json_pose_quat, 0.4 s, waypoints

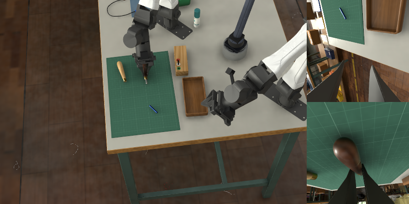R 332 -193 14, 39 45 -80, -78 63 -3, 14. L 341 133 125, 52 -49 -70, -31 65 -69, 44. Camera 1051 635 1536, -36 -40 -85, -68 73 -5
{"right": {"position": [0.332, -0.193, 0.014], "rotation": [0.289, -0.414, 0.854, 0.122], "gripper": 0.014}, "left": {"position": [0.341, 0.133, 0.125], "rotation": [0.200, -0.253, 0.885, -0.335], "gripper": 0.044}}

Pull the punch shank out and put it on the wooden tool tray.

{"right": {"position": [0.331, -0.194, 0.014], "rotation": [0.285, -0.412, 0.856, 0.124], "gripper": 0.009}, "left": {"position": [0.365, 0.024, 0.116], "rotation": [0.091, -0.291, 0.884, -0.355], "gripper": 0.032}}
